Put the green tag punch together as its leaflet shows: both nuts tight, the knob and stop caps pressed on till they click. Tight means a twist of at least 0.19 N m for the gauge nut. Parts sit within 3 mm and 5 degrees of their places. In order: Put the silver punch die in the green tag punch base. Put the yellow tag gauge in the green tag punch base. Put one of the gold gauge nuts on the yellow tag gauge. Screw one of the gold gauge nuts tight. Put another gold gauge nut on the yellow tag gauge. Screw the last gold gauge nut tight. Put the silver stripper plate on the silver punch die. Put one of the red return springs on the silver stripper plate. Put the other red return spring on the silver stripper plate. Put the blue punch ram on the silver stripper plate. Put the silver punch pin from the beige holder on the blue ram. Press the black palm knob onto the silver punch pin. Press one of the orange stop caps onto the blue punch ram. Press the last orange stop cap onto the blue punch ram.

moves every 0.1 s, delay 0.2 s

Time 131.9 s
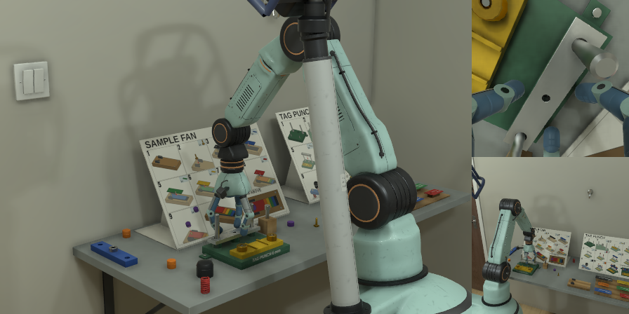C514 R499652676502600495432506573057t500463647i530519646m469519646e542528634

R495460476
R492472463
R490486453500500500500
R489496449500500501500
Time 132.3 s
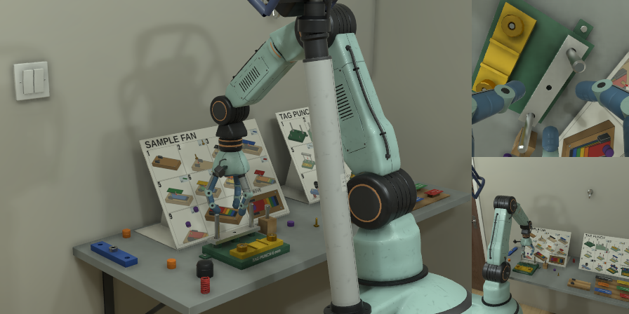C514 R497636668502600497432504573056t500464647i531518646m469518647e550522623

R488501449500500501500
R488504449
R488506448500500500500
R488509448500500501500
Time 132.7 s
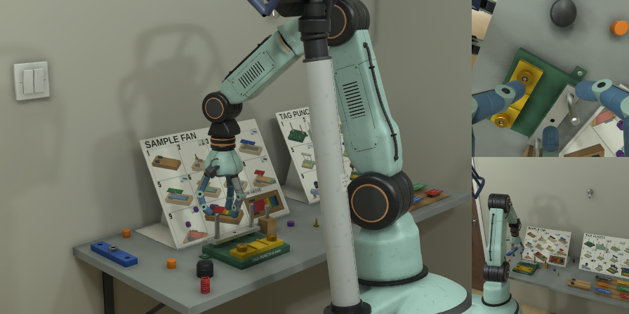C514 R492634646502600498432502573056t500464647i531518646m469518647e554519617

R488512449
R489517451500501501500
R489522453
R491529461
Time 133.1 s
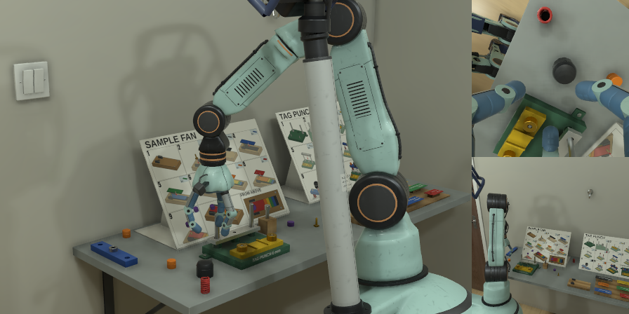C514 R486638624501600500432501573056t500464647i531518646m469518647e551520615

R493534471
R496530484499500501500
R499521494500500501500
R500512499
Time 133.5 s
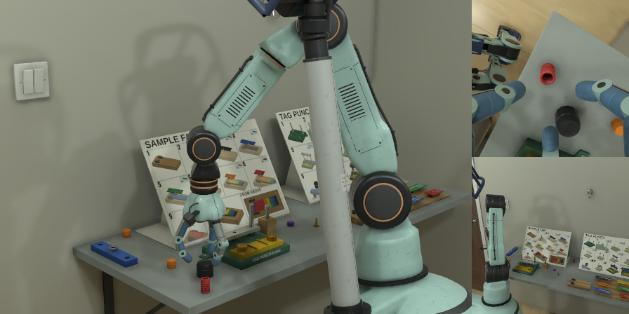C514 R483650610501600500433500574056t500464647i531518646m469518647e540523614

hold
hold
hold
R502508499t500513500i490494501m511494500
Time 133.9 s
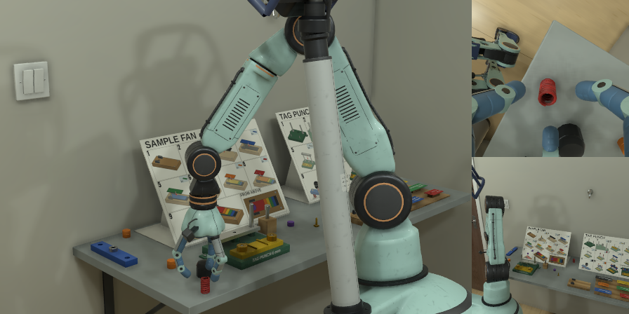C514 R483655609500600500433500574056t500464647i531518646m469518647e537524614

R504515499499499500500
R503513500t500513500i490494500m511493500
R501507500t500513499i488493499m511493499
Rt500503499i496498499m503498499
